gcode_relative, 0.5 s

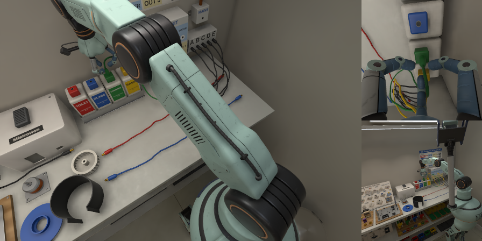R 660 141 211, 5 -4 -100, 82 -57 6, 28, tips 0 -22 132, 19 11 133, -20 11 132. Base. Head -32 58. Camera 28 174 695, 45 -28 -85, -53 -85 0

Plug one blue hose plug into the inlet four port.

G91 G1 X-55.4 Y20.8 Z38.3 A-0.8 B1.4 C3.9 S27.1
M100 (index) -1.1 -0.7 -0.3
M100 (middle) 2.4 -1.2 0.0
